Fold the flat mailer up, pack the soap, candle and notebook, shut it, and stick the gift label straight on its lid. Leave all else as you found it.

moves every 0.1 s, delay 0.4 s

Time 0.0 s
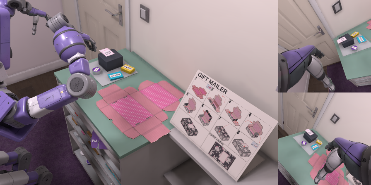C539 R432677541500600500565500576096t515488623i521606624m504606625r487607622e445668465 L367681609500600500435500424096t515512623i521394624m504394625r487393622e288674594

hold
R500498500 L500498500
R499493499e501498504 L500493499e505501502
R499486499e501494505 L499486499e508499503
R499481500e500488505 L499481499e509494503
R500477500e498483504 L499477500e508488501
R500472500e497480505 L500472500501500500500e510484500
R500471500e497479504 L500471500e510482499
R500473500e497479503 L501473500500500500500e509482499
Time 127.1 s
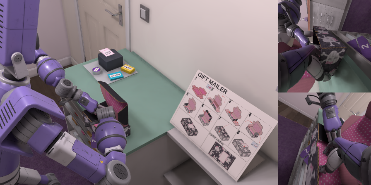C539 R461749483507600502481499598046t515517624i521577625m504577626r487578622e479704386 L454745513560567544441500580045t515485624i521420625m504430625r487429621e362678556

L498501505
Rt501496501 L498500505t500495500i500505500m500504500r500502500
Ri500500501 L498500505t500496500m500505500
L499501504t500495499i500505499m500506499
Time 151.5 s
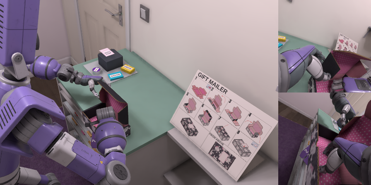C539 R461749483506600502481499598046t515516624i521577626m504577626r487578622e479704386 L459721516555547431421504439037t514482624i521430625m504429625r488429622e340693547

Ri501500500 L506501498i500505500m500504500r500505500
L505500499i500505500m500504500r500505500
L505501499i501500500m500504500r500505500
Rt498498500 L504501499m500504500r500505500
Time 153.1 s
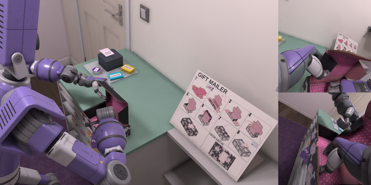C539 R461749483507600502481499598046t515517624i521577626m504577626r487578622e479704386 L463721513555547431421504439004t516464621i521445623m504445624r488444621e344698545

Lt500491498i500508497m501510496
L499501501t500494499i500505499m500506498
Rt497498500 L497501503t500499500i500501500m500501500r500500499
L493500506t500500499i500498500m499498499r500499499
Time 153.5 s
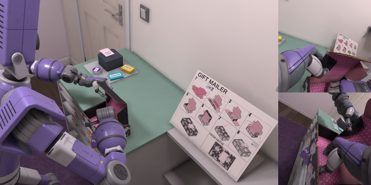C539 R461749483507600502481499598046t515517624i521577625m504577626r487578622e479704386 L463721513555547431421504439004t515466622i520448624m504448624r488444620e344697545

L489500512t500501499i500497499m500498499r500498499
L483499517t500501499i500497499m500498499r500497500
L477497524t500501500i499498500m500498500r500496500
R501512497 L477496523500502501500t500507501i500490501m500491500r500490501
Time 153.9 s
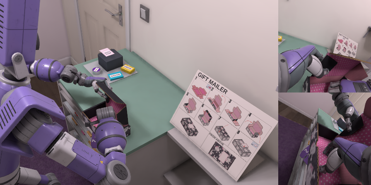C539 R461749483507600502481499598046t515517624i521578625m504577626r487578622e479704386 L463721514555547431421504439005t515468623i521448624m504448625r488445621e343696546

R501510497 L486498516502504501500t500514502i499482501m500483500r500486501
R501508498 L494499512504504501500t500519501i500479501m500480500r500482501
R501506498 L499501506504504502500t500520501i500479501m500481500r500481501e503486505
R500504499 L499500504504505502500t500519500i501481500m500483500r500485501
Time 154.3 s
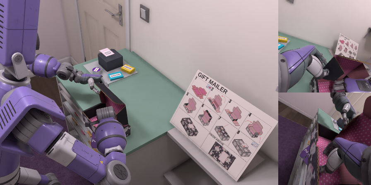C539 R461749483507600502481499598046t515516624i521577625m504577626r487578622e479704386 L455720521555547431421504439011t515470623i521444624m504444625r488441620e336682550

R500502499 L498499502504506501500t500512500m500486500r500486500
R500498500i500499501 L497499504506508501500t500505500
R499493502t502501500 L496499507509512503500t500499500i500498500
R500491505501503499500 L495498509511515503500
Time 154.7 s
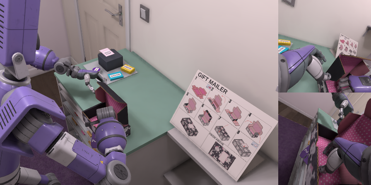C539 R462749483506600502481499598047t514516624i522577625m504577626r487578622e479704386 L452720526551551431418505444055t515490624i521419626m504421625r488419622e337674553

R502495508503509497500i499500500 L494498511512517503500
R504501510505514495500t501501500i499501499 L494498510512516503500
R505504511506516494500 L495498509511513503500
R507504511506515494500 L496499508510512503500
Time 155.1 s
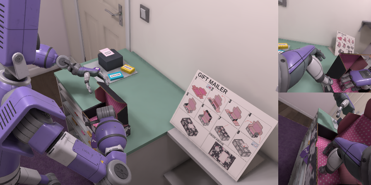C539 R461747484507600501482500598047t513515624i522577626m504577626r487578622e479704387 L450719528540560430411508456073t514498624i521409625m504410625r488409622e337676552

R510503512505512496500 L497500507510512502500
R514502513503508497500 L498499506509512501500
R519501514 L500499506509512501500
R524501517e508493513 L501500506508513500500e513501503
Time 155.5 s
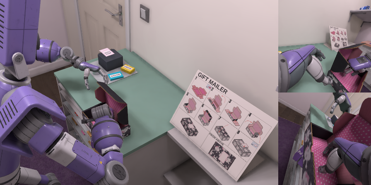C539 R464747488514599506500494600046t515516624i521577625m504577626r487578622e474710389 L447719532523572434403509477072t515497624i521409625m504410625r488409622e340676553

R528501519 L503500504507513498500
R530500521 L504500503507513497500
R531500521 L504500503507513497500
R531500520 L504500504507513497500
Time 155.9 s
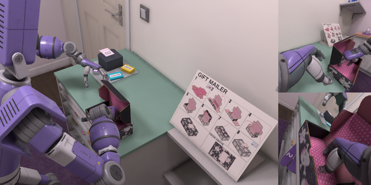C539 R470748493518598508510490599047t515516624i521578625m504577626r487578622e475710393 L446719535511580441401509495072t515497624i521409625m504410625r488409622e344677554

R528500518 L505499503507513497500
R522500515 L505500503507513497500
R517500512 L504500503507513497500
R509498507 L504500503507513497500
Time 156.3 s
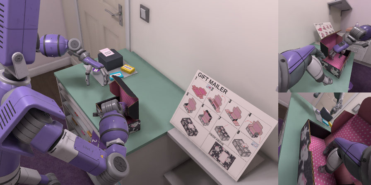C539 R482748502518598508509490599046t515516624i521578625m504577626r487578622e478707400 L447719536504585448402513515072t515497624i521409625m504410625r488409622e350679555

R498495499 L504499503507513497500
R490491491500497501500 L504499503508512497500
R490488486499490502500 L503500502507512497500
R493486484499484504500 L503500503507513497500
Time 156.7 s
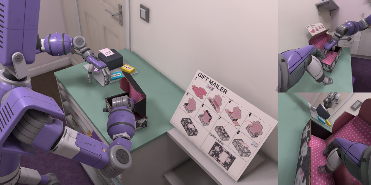C539 R491748508518598508509490599046t515516624i521578625m504577626r487577622e479705405 L448719538499590457407515534072t515497624i521409625m504410625r488409622e356680555

R495485484499481505500 L504500503507513497500
R494480483501481505500 L504500503507513497500
R492471481504483504500 L504500502507513497500
R495468475508486504500 L504500503507513496500
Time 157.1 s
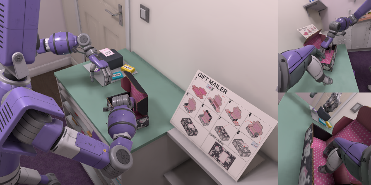C539 R487744504516598509501491600046t515516624i521578625m504577626r487577622e482702401 L450719540496594467415514551072t515497624i521409625m504410625r488409622e362681555

R506473466510489504500 L504499503507513496500e512495501
R518483458511492505500 L503499503507513497500
R525491454511494505500 L503500502508513497500
R529495452509497505500e489486455 L504500502507513497500
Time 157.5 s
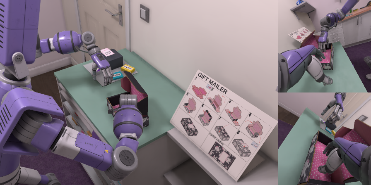C539 R484734497507599515477487596046t515516624i521578625m504577626r487577622e485695392 L451719541495597477427512567072t515497624i521409625m504410625r488409622e368681555

R529497451505500504500e489484460 L504500503507513497500
R528498454501503503500e490483467 L503500503507512497500
R526499454498505502500 L503500503507512497500
R527499454496507501500 L502500502506511498500
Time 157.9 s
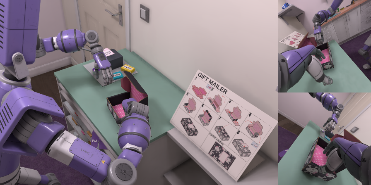C539 R491728480499595530468471590046t515516624i521578625m504577626r487577622e482690372 L453719543497599488442508581072t515497624i521409625m504410625r488409622e373679555

R526500454495507501500
R527500453496507502500
R527500453496507502500
R527500454496507501500
